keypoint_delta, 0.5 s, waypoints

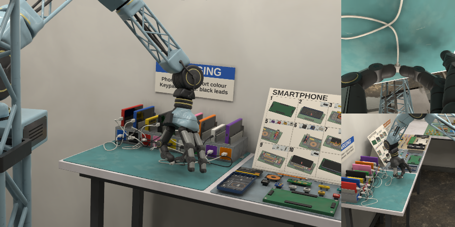R 34 457 1478, -11 96 -26, 75 -9 -65, 5, tips 0 -16 158, 30 95 176, 0 12 159, -30 94 176. Camera 495, 1 20 98, 100 -5 0

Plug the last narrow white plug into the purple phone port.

R507471501500501501494503508t500513491i500501499m500481489r500502499
